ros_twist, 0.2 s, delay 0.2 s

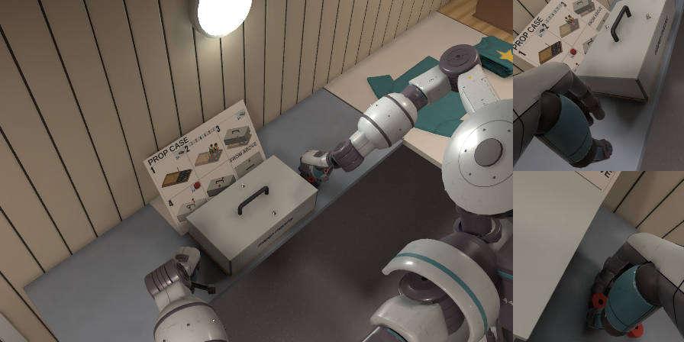R 680 -114 822, 2 0 -100, 100 -4 2, 21, tips 21 36 153, 30 77 155, 6 78 155. L 590 493 969, 1 0 -100, -71 70 -1, 34, tips 21 -31 154, 30 -85 155, 6 -86 155. Base. Camera -3 802 2230, 46 -44 -77, -68 -73 0

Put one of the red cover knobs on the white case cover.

right_twist: {linear: {x: 0.002, y: 0.002, z: 0.190}, angular: {x: 0.00, y: 0.00, z: 0.00}}
right_gripper: {position: 0.004}
right_thumb: {thumb_x: 0.000, thumb_y: 0.000, thumb_z: 0.000}
right_index: {index_x: 0.000, index_y: 0.000, index_z: 0.000}
right_middle: {middle_x: 0.000, middle_y: -0.006, middle_z: -0.001}
left_twist: {linear: {x: 0.000, y: 0.000, z: 0.000}, angular: {x: 0.00, y: 0.00, z: 0.00}}
left_gripper: {position: 0.034}
left_thumb: {thumb_x: 0.000, thumb_y: 0.000, thumb_z: 0.000}
left_index: {index_x: 0.000, index_y: 0.000, index_z: 0.000}
left_middle: {middle_x: 0.000, middle_y: 0.000, middle_z: 0.000}
cmd_vel: {linear: {x: 0.000, y: 0.000}, angular: {z: 0.00}}
